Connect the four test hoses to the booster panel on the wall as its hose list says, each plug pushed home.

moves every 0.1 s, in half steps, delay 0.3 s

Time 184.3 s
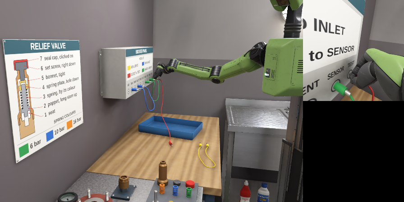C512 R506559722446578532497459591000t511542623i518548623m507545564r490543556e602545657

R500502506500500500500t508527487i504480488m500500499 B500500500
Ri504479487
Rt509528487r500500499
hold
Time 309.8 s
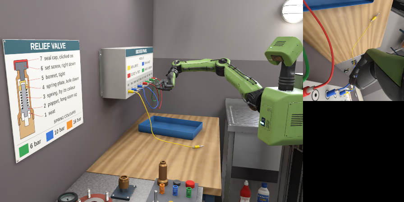C512 R511562650416504445535580451000t514539624i517550625m506544567r490541560e610534661

R500502503507492538500
R500504503509492538500
R499504501515492535500
R495506506522494527500
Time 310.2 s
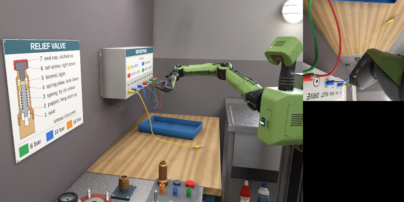C512 R511561650421483440515588455000t514539624i517550625m506544567r490541560e614541665

R489504509528496517500
R484500510531498504500
R481494507531500495500
R480492501526500491500
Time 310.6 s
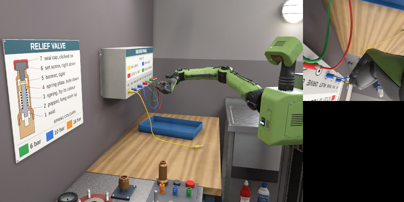C512 R511562651430472434496594465000t514539624i517550625m506544567r490541560e616546666

R483492498519500493500
R490496499511500496500
R497498500
Ri501498499
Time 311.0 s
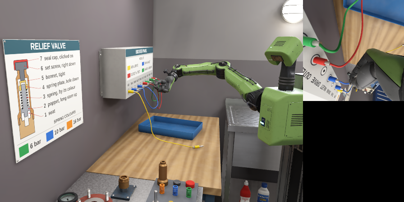C512 R508562653431487429496599485000t514539624i517550625m506544567r490541560e611537662

hold
R500500497500502497500t501502499m500499501
R498508493496504489500t501498500i500503501m500499502r500500502
R496516489493506478500t501490501i499513502m500499505r500499504
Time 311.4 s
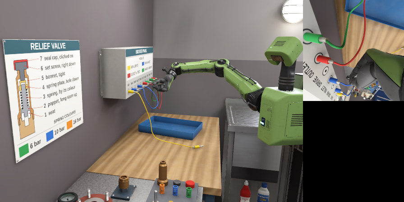C512 R506561652431491428498599490000t514539624i517550625m506544567r490541560e609535660

R498524485490510469500t501485501i498519501m500500506r500499505
R498526485491512465500i498515500r500499504
R499528483489512464500
R502528483491514462500
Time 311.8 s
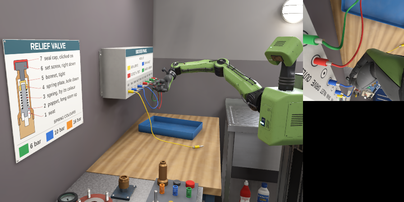C512 R506563651429495430505599488000t515536624i518555626m506543570r490541562e608534659

R502530483491514462500i499501500
R503530484492514464500
R505530486492514464500
R506530484494516465500t500501500
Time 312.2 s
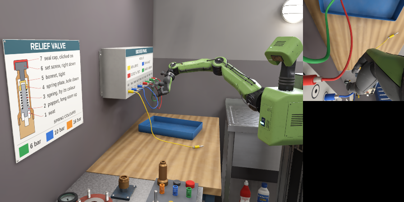C512 R505569648423509437528593479018t515524624i516570626m506544574r490540566e604532656

R506530484494516465500
R509530484494516465500
R510530482494516465500
R512530481495518463500
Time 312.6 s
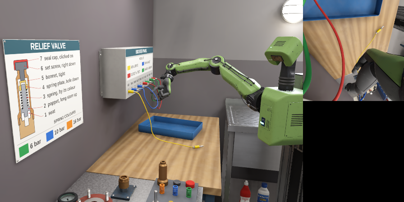C512 R506576646421526444548582470018t515524624i515570626m506544574r490540566e599530653

R512532481496518465500
R513530479498518463500
R514530478499518465500
R516530476499518465500
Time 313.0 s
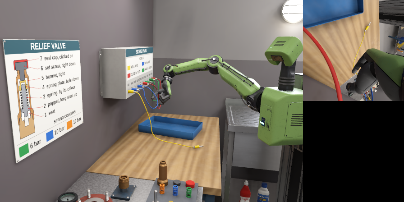C512 R508583642424543452563566459017t515525624i515570626m506544574r490540566e595529650

R518532476499518465500
R520532478499518465500
R520530478501518466500
R523532477501520466500
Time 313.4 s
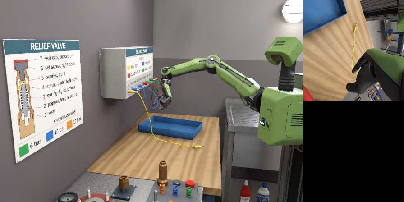C512 R511590638431561461572548450017t515525624i515570626m506544574r490540566e591529647

R524532476502520464500
R526532477502520464500
R527530478504518466500
R530532478504518466500
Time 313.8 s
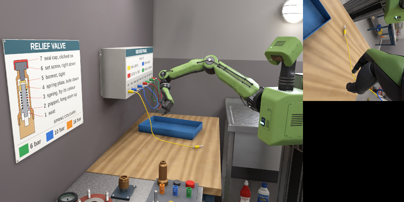C512 R516598634444577470574530439017t515525624i515570626m506544574r490540566e588529644

R531532477504520466500
R533532478505520467500
R534532479506520466500
R536532481506520466500
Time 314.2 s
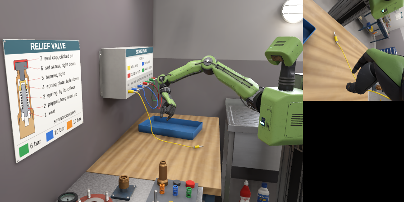C512 R522605630462590478570513430017t515525624i515570626m506544574r490540566e584529641

R537532482506520466500
R540532482506520466500
R540532482508520467500
R541532483508520467500
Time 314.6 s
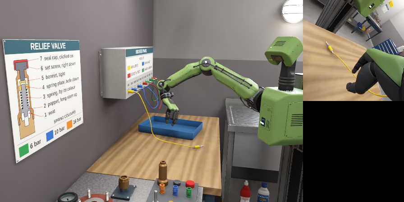C512 R530612626482597486561500420017t515525624i515570626m506544574r490540566e582531639

R543532482508520467500
R544532483508520467500
R546532484509520465500
R547532486509520465500
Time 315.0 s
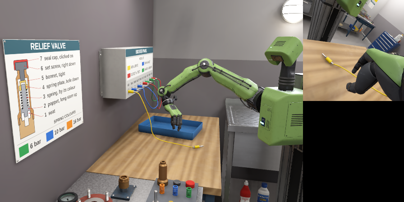C512 R539619622505600493547491412017t515525624i515570626m506544574r490540566e579533638

R547534486511520467500
R547532486509520468500
R549532487509518468500
R545530489510518471500
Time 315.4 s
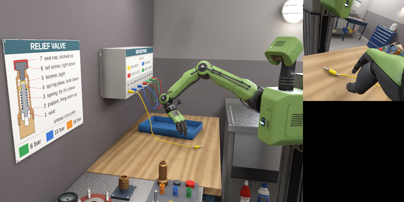C512 R549625619528596497531488406017t515525624i515570626m506544574r490540566e578536638

R540526490510516474500
R531518492507512480500
R520510496505506488500
hold
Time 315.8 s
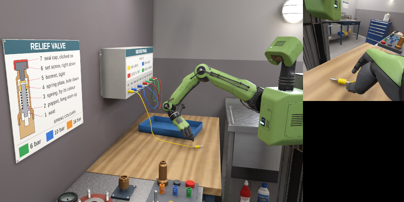C512 R560632617548588498516490402017t515525624i515570626m506544574r490540566e576541639

R500500500500500500500
hold
R500500500
hold
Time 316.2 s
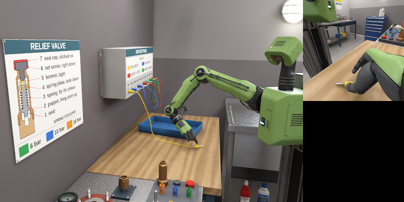C512 R564634616556583499509492401017t515525624i515570626m506544574r490540566e576543639

R500504497503502500500
R500514497507502498500
R501524496510502498500
R504534496513502498500
R504534496511502499500
R504530498
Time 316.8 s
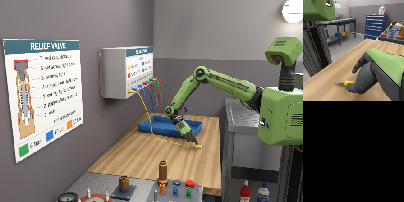C512 R565636616557582501508495400017t515525624i515570626m506544574r490540566e575543639

R503518500504500501500
hold
Ri500499499
hold
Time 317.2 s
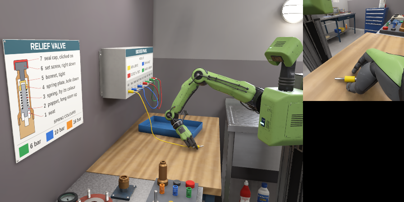C512 R565643615557582505507501400017t515525624i515570626m506544574r490540566e573546636

Ri500498499
R500502500i499498500
Rt500504499i500497499
Rt501510498i501492498m500500497r500501498
